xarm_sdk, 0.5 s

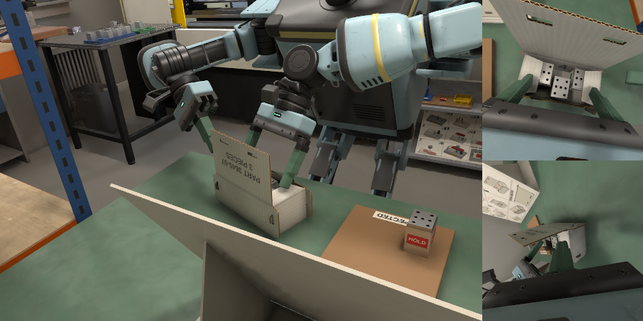R 578 -88 114, 30 67 -68, -13 -68 -72, 0. L 576 26 82, 55 -18 -82, -30 -95 0, 110. Base. Camera 1111 377 445, -71 -53 -47, -56 82 -9
right.set_servo_cartesian([578.4, -87.6, 114.0, -133.3, -6.5, -17.8])
right.set_gripper_position(0)
left.set_servo_cartesian([575.9, 26.0, 82.1, 179.8, -35.3, -17.4])
left.set_gripper_position(848)
base.move(0.0, 0.0, 0.0)

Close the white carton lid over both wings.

right.set_servo_cartesian([636.4, -82.5, 150.2, -141.9, -0.2, -17.8])
right.set_gripper_position(11)
left.set_servo_cartesian([575.6, 25.2, 79.8, 179.5, -35.0, -17.4])
base.move(0.2, -0.2, 0.0)
